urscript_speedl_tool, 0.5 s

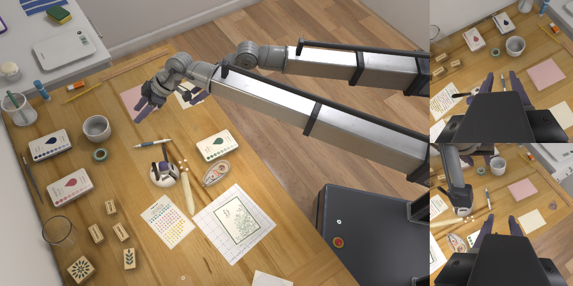R -51 852 687, -63 78 3, 6 0 100, 34. L -222 858 621, -59 80 -7, -12 0 99, 36. Camera 1047, 1 86 52, 100 -2 0

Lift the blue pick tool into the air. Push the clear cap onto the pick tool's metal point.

speedl(in_tool([-0.063, 0.000, 0.078, 0.00, 0.00, 0.00]), a=5) # right
rq_move(148) # right
speedl(in_tool([-0.058, -0.001, 0.081, 0.00, 0.00, 0.00]), a=5) # left
rq_move(140) # left
